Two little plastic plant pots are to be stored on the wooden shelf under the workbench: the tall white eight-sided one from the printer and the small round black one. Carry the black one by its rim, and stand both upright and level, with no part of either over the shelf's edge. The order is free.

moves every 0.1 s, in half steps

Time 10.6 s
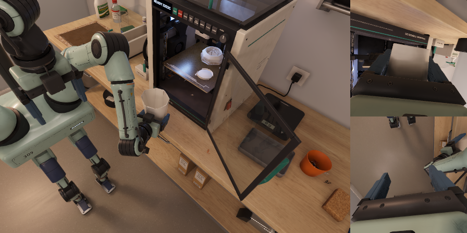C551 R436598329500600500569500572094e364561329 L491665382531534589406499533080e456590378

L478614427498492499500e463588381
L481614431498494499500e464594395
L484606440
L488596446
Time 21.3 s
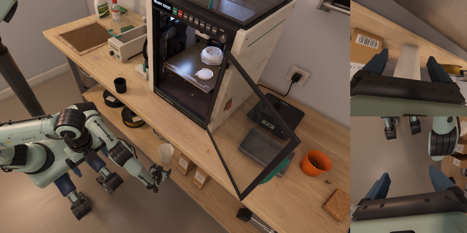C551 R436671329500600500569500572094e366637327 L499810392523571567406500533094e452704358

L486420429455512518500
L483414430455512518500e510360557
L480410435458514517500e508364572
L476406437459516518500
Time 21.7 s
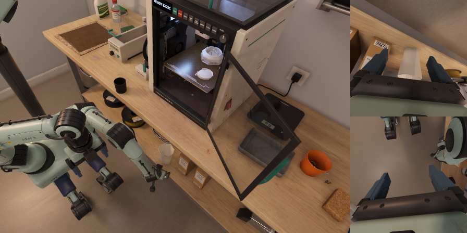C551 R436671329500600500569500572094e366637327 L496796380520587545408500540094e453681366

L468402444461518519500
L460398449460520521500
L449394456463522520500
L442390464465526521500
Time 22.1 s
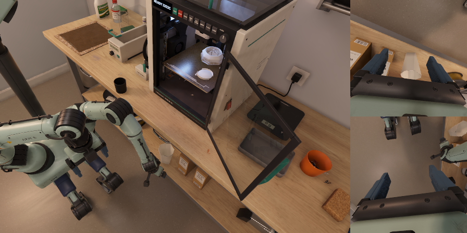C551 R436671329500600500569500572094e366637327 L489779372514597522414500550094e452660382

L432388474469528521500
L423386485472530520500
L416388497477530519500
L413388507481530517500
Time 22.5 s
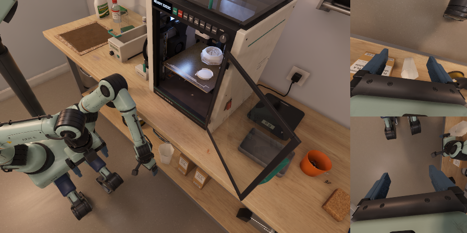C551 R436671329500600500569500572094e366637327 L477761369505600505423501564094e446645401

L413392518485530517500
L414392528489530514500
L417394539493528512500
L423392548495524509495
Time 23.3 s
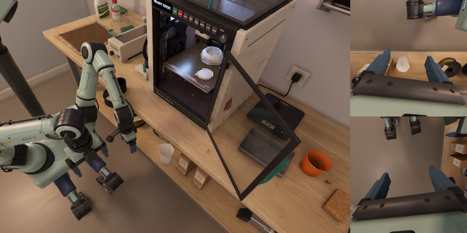C551 R436671329500600500569500572094e366637327 L454725385499600498441501581079e420634441

L470392587514500488500
L474390587516498484495
L475388585519496483500
L475386583520494482495
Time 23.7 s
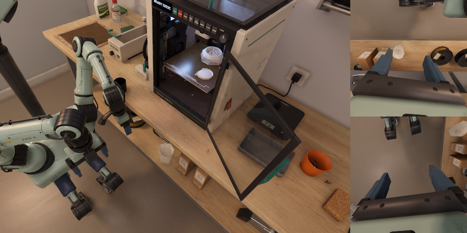C551 R436671329500600500569500572094e366637327 L450707398509599506441500581069e406637456

L474382580523494481500
L474382580524494479495e440520534
L472380579525494477500e447518527
L472380579525492477495e453516521
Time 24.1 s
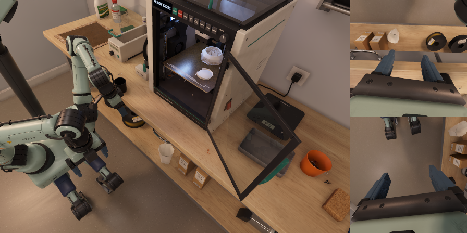C551 R436671329500600500569500572094e366637327 L445688411521596519439498579059e395641463

L472380579527492479500e439508506
L473384577527492479495e415500483
L477396575526494480500e403498468
L480414569523494481495e401500463
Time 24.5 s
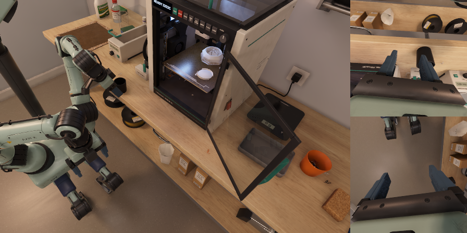C551 R436671329500600500569500572094e366637327 L441669424531589532436495577049e382642462

L490446561518496485500e415504466
L498474550513498489495e433506472
L502492532509498493500e457504482
L503500515505500496495
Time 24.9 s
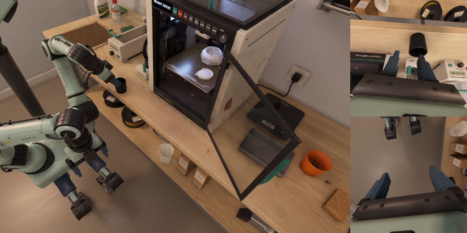C551 R436671329500600500569500572094e366637327 L441665431536585539435494575039e370643458

L501502505503500499500
L501502503502500501495
hold
L500500500
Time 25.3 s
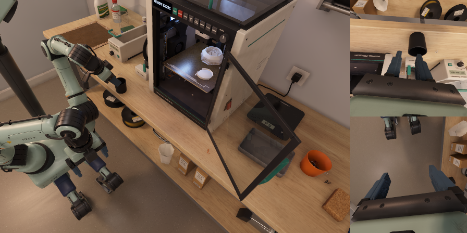C551 R436671329500600500569500572094e365637327 L441665432536585539435493575034e369643457

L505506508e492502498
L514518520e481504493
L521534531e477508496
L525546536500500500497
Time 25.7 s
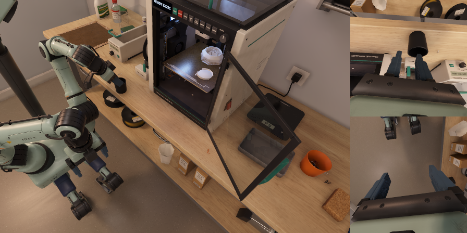C551 R436671329500600500569500572094e365637327 L443668435536585540435492575033e368643456

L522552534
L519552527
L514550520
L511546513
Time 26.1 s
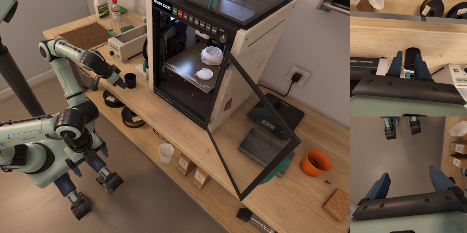C551 R436671329500600500569500572094e365637327 L446677439536585540435492575031e366645458

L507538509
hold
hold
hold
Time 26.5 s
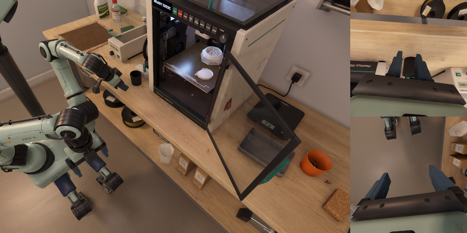C551 R436671329500600500569500572094e365637327 L447680440536585540435493575031e366646459

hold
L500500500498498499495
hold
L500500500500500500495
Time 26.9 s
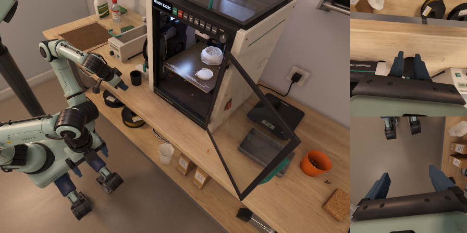C551 R436671329500600500569500572094e365637327 L447680440536585539434493575026e365646459

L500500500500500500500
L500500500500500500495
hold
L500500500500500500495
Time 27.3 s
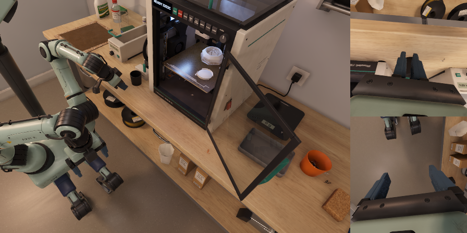C551 R436671329500600500569500572094e365637327 L447680440536585539434493575011e365646459

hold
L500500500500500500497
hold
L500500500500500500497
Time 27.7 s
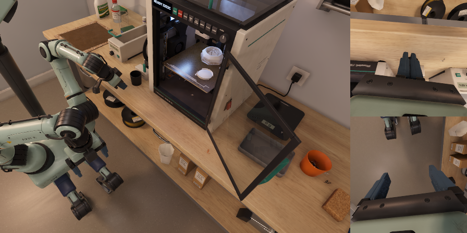C551 R436671329500600500569500572094e365637327 L447680440536585539434493575000e365646459

hold
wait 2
L501482503500500500532
L504464505500502500500
L513440513500506500500
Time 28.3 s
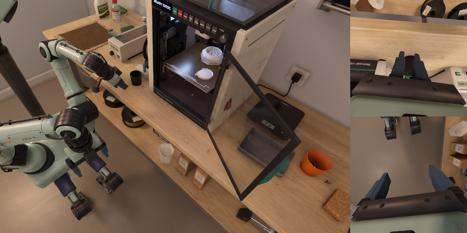C551 R436671329500600500569500572094e365637327 L447678440536585539434493575032e366646459

L525428521500510500500e525492508
L536432530500512500500e533494515
L541444536500514500500
L540464535
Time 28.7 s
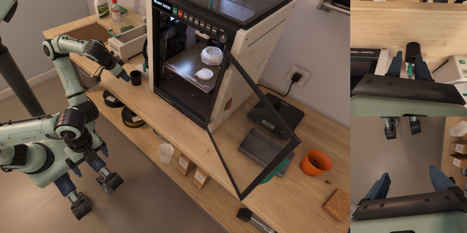C551 R436671329500600500569500572094e365637327 L452667444538585536439493579032e370645461

L536478530503508499500
L524490519
L513496510
L505500503500500500500
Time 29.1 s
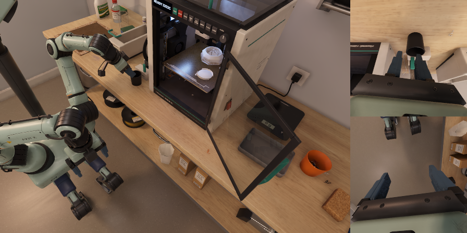C551 R436671329500600500569500572094e365637327 L456665448540585536442493581032e373644462

hold
hold
hold
L513512510
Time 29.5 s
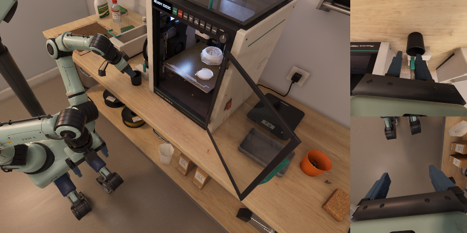C551 R436671329500600500569500572094e365637327 L456665448539585536442493581032e373644462

L526526520
L535542527
L534550529
L527552525e507512520
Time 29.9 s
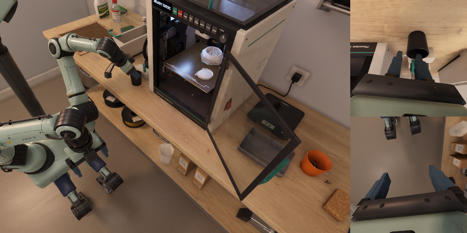C551 R436671329500600500569500572094e365637327 L462671453539585536442493581032e375645463

L519552518
L515550514
L510544511
L505530508
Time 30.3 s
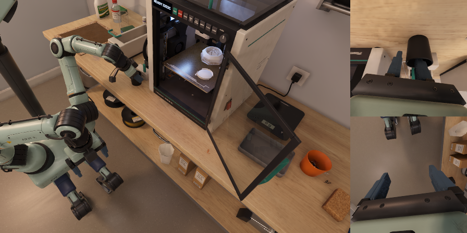C551 R436671329500600500569500572094e365637327 L464679455539585536442493581032e375646466

L502516504
hold
hold
hold
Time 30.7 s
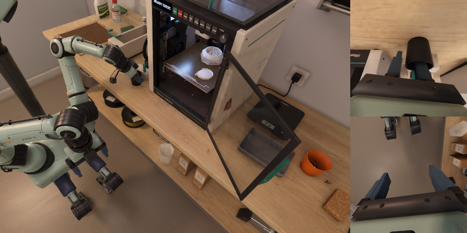C551 R436671329500600500569500572094e365637327 L464681455539585536442493581032e375647466

L500500500500500500495
hold
L500500500500500500495
hold
